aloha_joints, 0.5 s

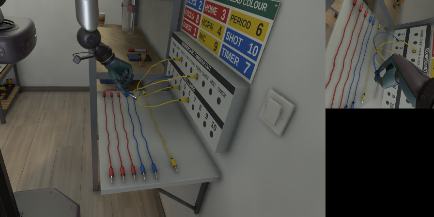R joints 1 48 0 130 -12 -38 -59, 465 -6 190, 37 -46 -80, 56 80 -20, 2, tips 16 35 124, 16 59 126, 7 45 62, -10 43 55, -22 42 50. Torso joints 941. Base. Camera 350 -807 607, 28 81 -51, 96 -25 13
[0.018, 0.842, -0.009, 2.263, -0.218, -0.667, -1.027, 0.02, 0.016, 0.035, 0.124, 0.016, 0.059, 0.126, 0.007, 0.045, 0.062, -0.010, 0.043, 0.055, -0.022, 0.042, 0.050, 0.941, 0.000, 0.000, 0.000]

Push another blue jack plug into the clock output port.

[-0.183, 0.689, 0.014, 2.029, -0.292, -0.219, -1.151, 0.00, 0.018, 0.054, 0.117, 0.020, 0.038, 0.118, 0.007, 0.045, 0.063, -0.010, 0.044, 0.055, -0.022, 0.042, 0.051, 0.940, 0.000, 0.000, 0.000]
